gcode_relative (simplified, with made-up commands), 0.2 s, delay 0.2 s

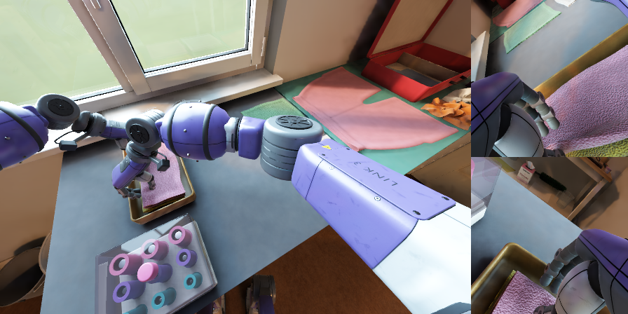R 370 271 56, 0 0 -100, -45 89 0, 24, tips 15 27 125, 23 67 125, 6 66 125, -10 40 66. L 513 322 55, -1 0 -100, -45 89 1, 24, tips 15 -27 124, 24 -66 125, 6 -66 125, -10 -40 66. Base. Head 0 55. Camera 181 0 494, 57 0 -82, 0 -100 0

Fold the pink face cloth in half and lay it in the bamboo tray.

T1 G91 G1 X-0.6 Y0.0 Z19.8
T2 G91 G1 X0.1 Y-0.1 Z18.2
